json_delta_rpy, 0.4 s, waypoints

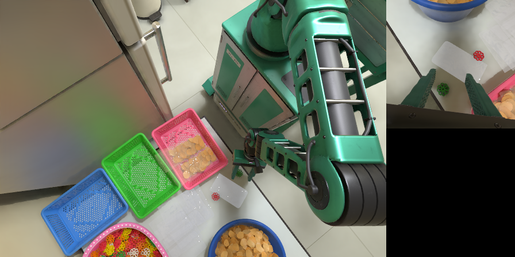R 552 288 118, 36 39 -85, 73 -68 -1, 63. Camera 709 133 1088, -11 -15 -98, -81 58 0

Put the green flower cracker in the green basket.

{"arm": {"position": {"x": -5.3, "y": 6.3, "z": -26.0}, "rotation": {"roll": -0.4, "pitch": -0.4, "yaw": 2.5}}}
